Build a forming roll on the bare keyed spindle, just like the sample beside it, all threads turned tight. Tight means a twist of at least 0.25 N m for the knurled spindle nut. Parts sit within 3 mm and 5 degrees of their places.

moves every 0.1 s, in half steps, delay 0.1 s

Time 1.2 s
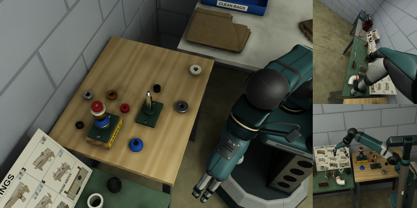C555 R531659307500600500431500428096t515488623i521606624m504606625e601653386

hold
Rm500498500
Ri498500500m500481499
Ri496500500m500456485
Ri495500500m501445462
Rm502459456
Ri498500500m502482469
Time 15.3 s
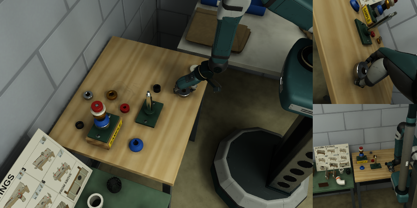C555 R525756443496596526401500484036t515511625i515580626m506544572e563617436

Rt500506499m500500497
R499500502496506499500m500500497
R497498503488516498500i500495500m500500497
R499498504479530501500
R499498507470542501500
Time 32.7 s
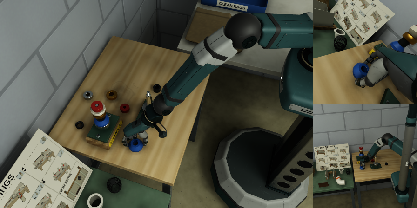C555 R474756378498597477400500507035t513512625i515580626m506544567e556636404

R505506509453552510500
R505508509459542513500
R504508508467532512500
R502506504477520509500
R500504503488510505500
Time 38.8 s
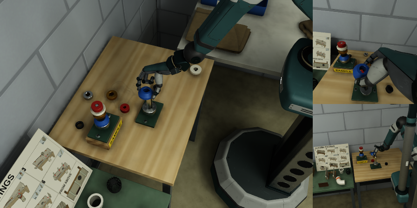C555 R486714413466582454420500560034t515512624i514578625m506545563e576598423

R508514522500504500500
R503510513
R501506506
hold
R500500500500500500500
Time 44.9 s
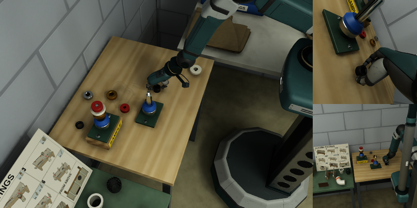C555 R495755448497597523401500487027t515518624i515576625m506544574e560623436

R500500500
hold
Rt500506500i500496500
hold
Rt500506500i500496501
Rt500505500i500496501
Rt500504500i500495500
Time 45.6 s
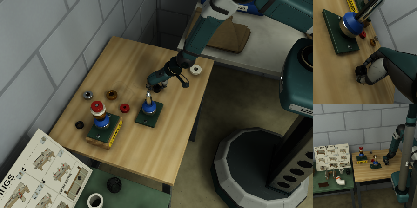C555 R495755448497597523401500487021t515522625i515574626m506544574e560623436

Rt500505500i500493500
Rt500505500i500493500
Rt500503499i500496499
Rt500505498i501494498m500500497
R500500500496506499500
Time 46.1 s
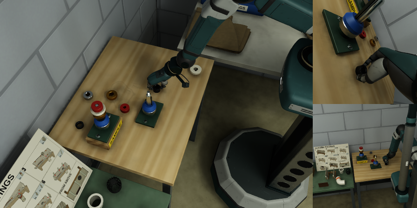C555 R495755448497597523401500487017t515524625i515569626m506544574e560623436

R499500502488514498500t501509499i501492499m500500497
R499498504479528501500m500500497
R499498507470542501500
R501500508462554505500m500500497
R502502510458560510500
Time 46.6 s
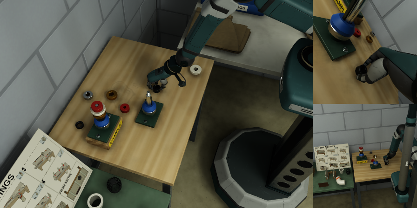C555 R494755448500600505401500513016t515525625i515569626m506544569e560623438

R505502509457560514500
R506502508459560518500m500500498
R508502506461556522500
R508504506466548526500
R508504506470540527500
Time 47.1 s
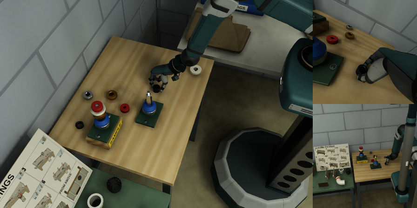C555 R495755448478593472422500562016t515525625i515569626m507544566e560625441

R507504504475532524500
R504502501482522519500
R502502501490512512500
R502502501
hold
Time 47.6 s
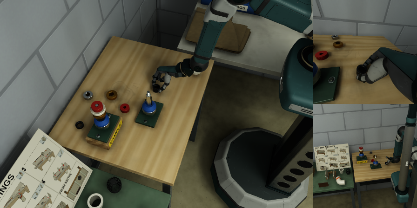C555 R495756449455582464437500578016t515525625i515569626m507544566e559629442

R500500500500500500500
hold
Rt500505499i501494499
R500498500t500502500i500498500
Rt500499500i500501500
R500498500503496497500t500497500i500503500
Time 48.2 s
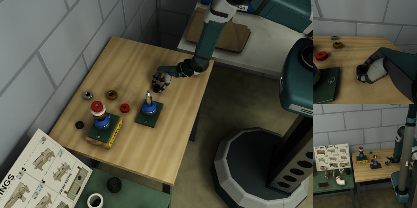C555 R495756449455582464437500578017t515524625i515570626m507544566e559629442

R498500499508492491500t500495500i500505500
R496498499514482483500t500493499i500507499m500500504
R494498498521474478500t500495499i500504499m500500506
R491496495528464476500t500498499i500501499m500500506
R491496495534454474500m500500504
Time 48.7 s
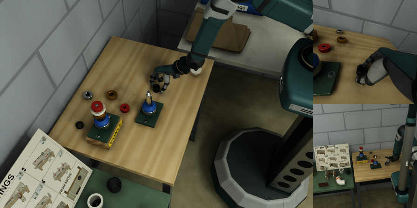C555 R495756448476593471423500564027t515518624i515576625m506544571e560625441

R491496495539446475500
R492498494541442479500
R494498492542438483500m500500501
R496498492543438489500
R499500492541442495500
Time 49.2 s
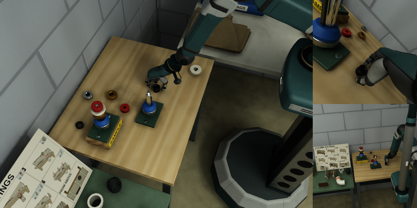C555 R494755448500600504401500514026t515518624i515576625m506543574e560623438

R501502493535452498500
R502502494524466499500
R501500496516480500500
R500500497507490501500
hold
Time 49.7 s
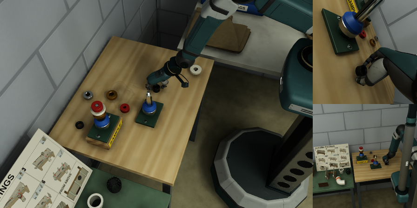C555 R494755448497597524401500486026t515518624i515576625m506543574e560623436

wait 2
Rt500504500i500496500
hold
Rt500504500i500496500
Rt500503500i500496500
Rt500503500i500496500
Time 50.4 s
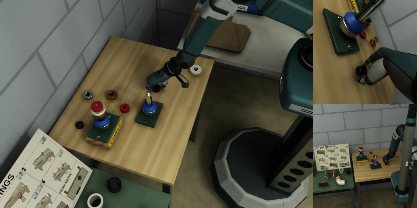C555 R494756448497597524401500486021t515522624i515572625m507543574e560623436

Rt500503500i500496500
Rt500499500i500495500
Rt500502500i500497500
Rt500504499i500497499m500500497
Rt500507499i500496499
R500500500497504500500m500500497
R499500502493510499500i501495499m500500497
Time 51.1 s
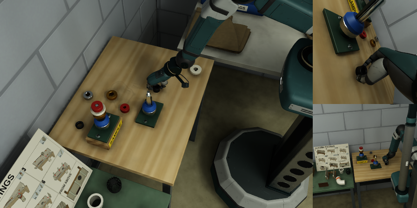C555 R494756448497597524401500486017t515523624i515568625m507544571e560623436

R499498504484520500500m500500497
R499498507474534500500m500500497
R499500507465548502500
R501500508459558505500m500500498
R502500510457562511500
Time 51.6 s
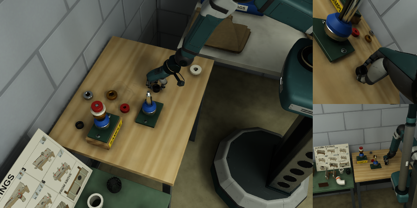C555 R494756448500600502401500517017t515524624i515568625m507544568e560623438

R505500509458562517500
R506502508459558521500
R508502506461554525500
R509504505466546526500
R507504504473536527500
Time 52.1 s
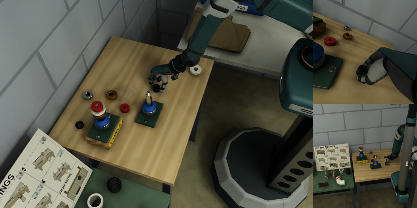C555 R494755449474592470425500566017t515524624i515568625m507544566e560626441

R506504502479526522500
R506502502486516514500
R503502503492508509500
hold
R500500500t502505499
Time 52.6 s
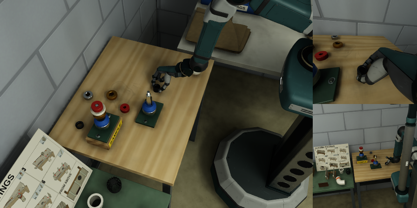C555 R495756449455582464437500578017t515524624i515568625m507544566e559629442

R500500500500500500500
hold
Rt501509498i501491498
Rt501515497i502486497m500501499
R498492499t501516496i502485496m500501498
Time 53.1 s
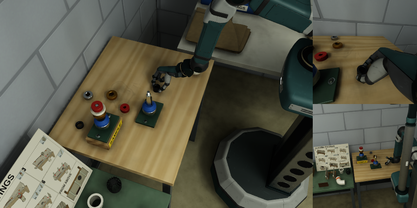C555 R495756449455582464438500578017t516524624i515568625m507544566e559629442

R498480499m500501498
R499460494i502485496m500501498
R499436489500498500500
R495414481500496500500m500500499
R493400471500494500500
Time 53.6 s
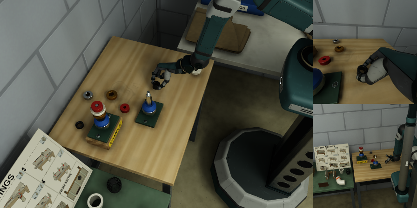C555 R494745447455582464437500577016t516525624i516568625m507545564e564617440

R490396458500492500500
R488400449500488500500
R484410435500486500500
R481426422498484499500
R479448418498484499500
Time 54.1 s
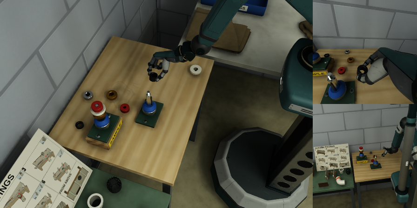C555 R491719434459582460429500571016t516525624i516568625m507545563e576599430

R480472421500484500500
R484490435500486500500
R488502454500492500500
R496506473500496500500
R497504487500498500500
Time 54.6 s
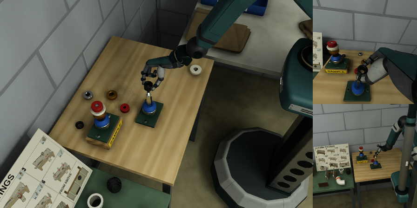C555 R488715418465582455422500562016t516525624i516568625m507545563e576598424

R498500493
hold
hold
hold
R502504501
R503512500
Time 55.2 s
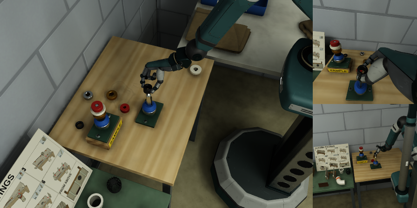C555 R487715416465582455421500562016t516525624i516568625m507545563e576599424

R503522500
R503528500
R500532500
R500534500
R500542500
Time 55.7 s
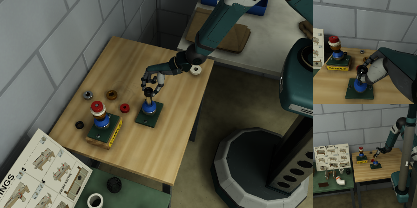C555 R488722416465582455421500562016t516525624i516568625m507545563e571604424

R502552501
R502556501
R502552501
R502536501
R502520501
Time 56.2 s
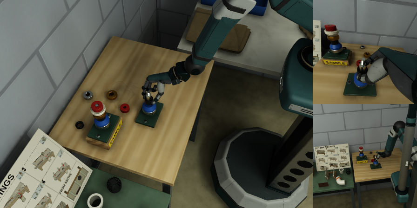C555 R488735416465582455421500562016t516525624i516568625m507545563e564613424

hold
hold
R500500500500500500500
hold
Rt501511498i501488497
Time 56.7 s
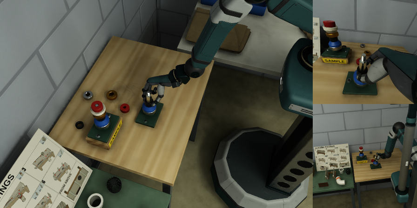C555 R488737416465582455421500562016t516525624i516568625m507545563e564614424

Rt500504499i500496499
R500498500t500499500i500501500
Rt500497500i500503500
R502496501t500495500i500505500
R506490508500502500500t500483500i500518500m500499505
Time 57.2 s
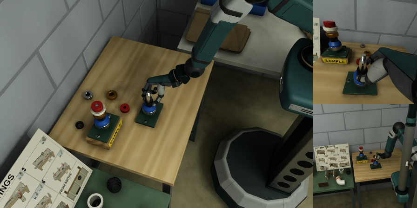C555 R488736416465582455421500562021t516522624i516571625m507545563e564614424

R513486519500504500500t500486500i500515500m500498507
R515480538500508500500m500498508
R513480557500512500500t499498500m500500506
R493490572500514500500i499500500
R465504577500514500500
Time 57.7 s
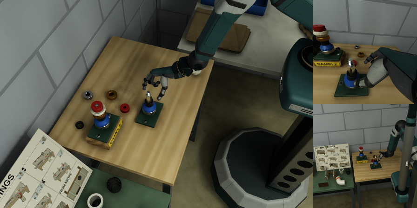C555 R489732428461582458427500568041t515508624i516586626m507543573e567610430

R431518571500512500500m499500501
R408528561500508500500
R394532550500506500500
R392532540
R399532531
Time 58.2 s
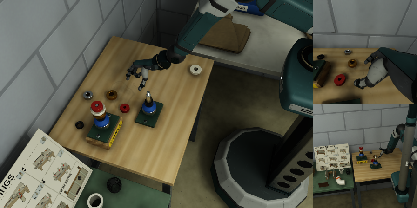C555 R465739442459582460432501573041t515509624i515585626m506543574e559626436

R414530522
R442522514
R468516507
R485508503
R492504501
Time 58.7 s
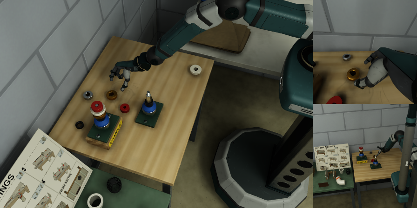C555 R451745445458582461432501573041t515509624i515585626m506543574e554639437

R496500502
hold
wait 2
R497506497
R492514494500498500500
R487526487
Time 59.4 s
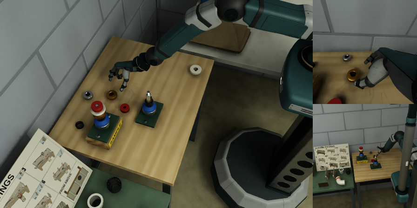C555 R450746445458582461432500573041t515509624i515585626m506543574e554642437

R484534484500496500500
R483538483
R483536483
R487526487500498500500
R492514491
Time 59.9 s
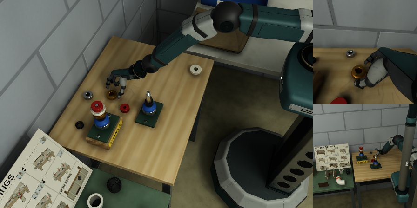C555 R446755441459582460430501571041t515509624i515585626m506543574e552653435

R495506496
hold
R500502500
hold
hold
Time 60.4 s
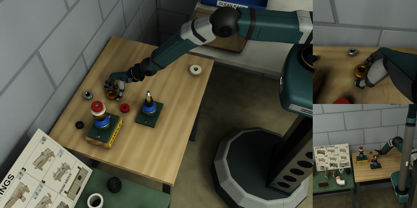C555 R445757440460582459430501571041t515509624i515585626m506543574e551654434

hold
Rt500504500i500496500
hold
Rt500504500i500496500
Rt500504500i500495500
Ri500495500
Rt500503500i500495500
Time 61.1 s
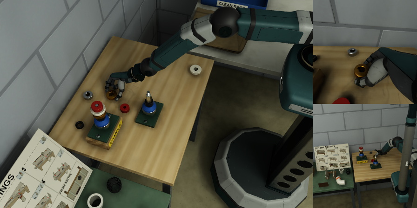C555 R445757440460582459430501571033t515513624i515579626m506543574e551654434

Rt500499500i500494500
Rt500498500i500494500
Rt500502500i500498500
Rt501507500i501495499m500500499
R500500500503498500500m501500497
R500498500505494497500t500507499i500494499
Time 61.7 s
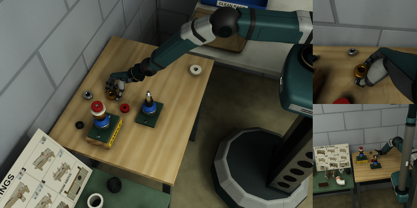C555 R445757440460582459429500571030t515514625i515575626m506543573e551654434

R497498500512488489500i500494499m500500497
R494496498520480482500m500500497
R493496496528470479500m500500497
R494496495533460478500
R494496495538452479500m500501498
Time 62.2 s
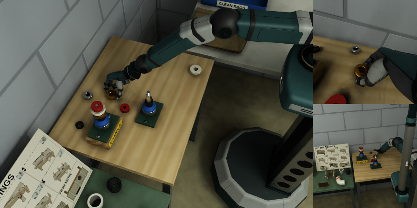C555 R444756440479593469417500556030t515514624i515575625m506543568e551656434

R495496493542446480500
R496498492543442486500
R498498490545438490500
R498498490542440496500
R499500492537448499500
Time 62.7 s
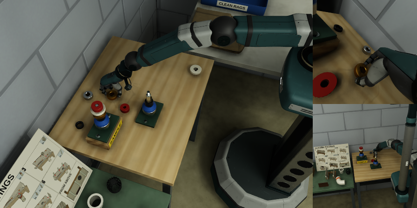C555 R444756439500600503400500506030t515515624i515575625m506544567e551662431

R502500494530460501500
R503500497519474502500
R501500498512486502500
R501500498504494501500
hold
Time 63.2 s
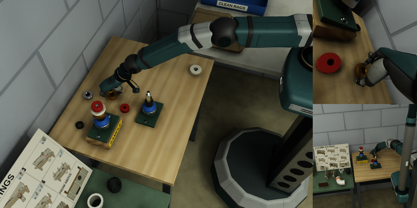C555 R444756439495597523402500478030t515515624i515574625m506544567e551661430

hold
R500498500t500504500i501496500
Rt500501500i500499500
R499498502496506499500t500499500i500501500
R499500502488514498500t500497500i500503500
R499500504478528498500t500495500i500505500
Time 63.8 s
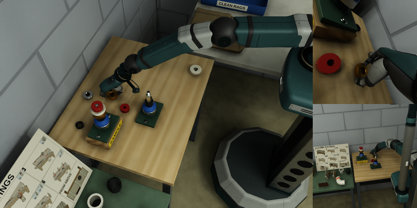C555 R444756439497598520401500483032t515513624i515576625m506544567e551661430

R499500507470540499500t500494500i500508500m500499503
R501500508463552501500t500498500i500506500m500499505
R502500510458560504500t500501500m500500506
R505500509455560510500m500500504
R506502508457558514500m500500503
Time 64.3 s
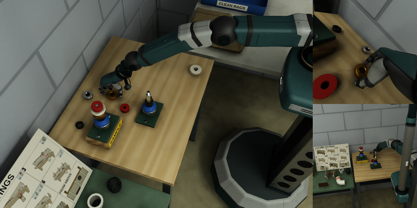C555 R445756440495599486405500531039t515510624i515583626m506544573e551660433

R508500506458554520500
R508502506461548522500
R508502506468540523500
R506502505472530521500
R506504502482520516500
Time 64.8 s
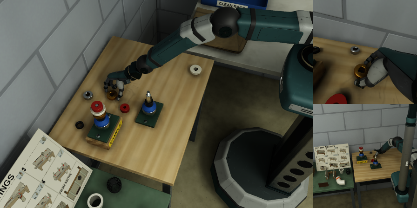C555 R445756440466586462426500567038t515510624i515583626m506543574e551654434

R504502501488512511500
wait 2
R500500500500500500500
hold
Rt500505500i500495500
hold
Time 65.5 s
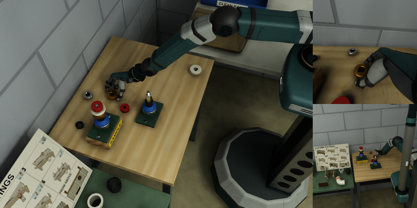C555 R446756440459582460429500571037t515511624i515583626m506543574e552653434

Ri500495500
Rt500504500i500495500
Rt500499500i500495500
Ri500494500
Rt501503500i501497500
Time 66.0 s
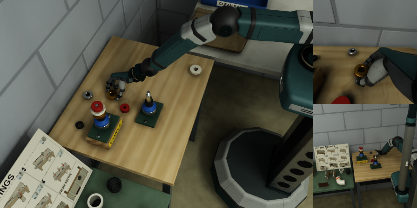C555 R445756440459582460429500571031t515513624i515576626m506543574e552653434

Rt501506500i501495499m500500497
Rt501507500i501496499
R500500500503496497500t500507499i500495499m500500497
R497498500509492492500m500500497
R496498499516484487500i500494499m500500497
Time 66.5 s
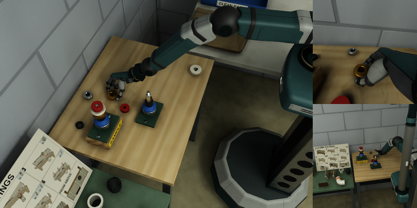C555 R445756440463584461427500569030t515515624i515575625m506543570e552653434

R494498498524474481500m500500497
R494496495531464479500
R494496495535456477500m500501498
R494496495541448479500
R495498493542444483500
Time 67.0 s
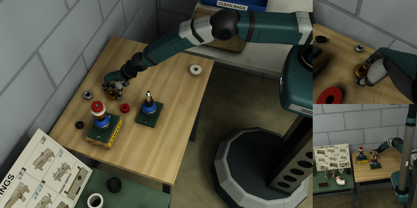C555 R445756440491598480408499539030t515515624i515575625m506544567e551658433

R498498490543440489500
R498498490543440492500
R499500492539444496500
R501500493536452501500
R502500494526466503500
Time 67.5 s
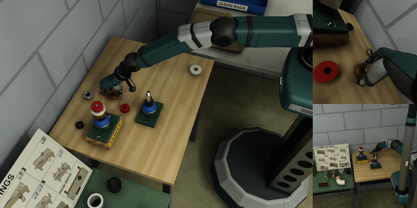C555 R445756439498599516401500488030t515515624i515575625m506545567e551661431

R501500496516480503500
R501500498
hold
R500500500500500500500
hold
Rt500505500i501496500
R500498500t500502500i500499500
Rt500499500i500501500
R502498501496506499500t500497500i500503500
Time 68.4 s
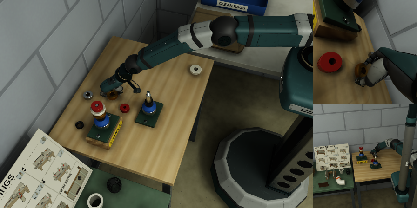C555 R445756439495597523402500479031t515514624i515576625m506545567e551660430

R500500503488514498500t500495500i500505500
R499500504480526499500t500495500i500507500m500499503
R499500507471540497500t500498500i500505500m500499505
R501500508463550501500m500500506
R501500508459558505500m500500504
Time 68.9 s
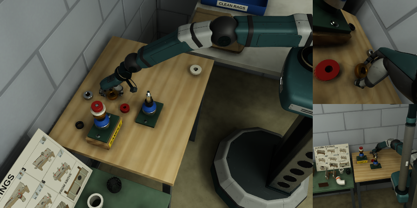C555 R445756439500600506400500502039t515510624i515583625m506543570e551661432

R502500510457560508500m500500503
R505500509457558514500
R506502508459554518500
R508502506462548521500
R508504506467540522500
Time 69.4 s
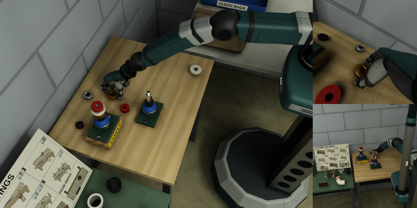C555 R445756440482594471415500553038t515510624i515583625m506544574e551655434

R506502505475530521500
R506502502482520516500
R503502500490512510500
R500500500493506505500
R500500500499502502500
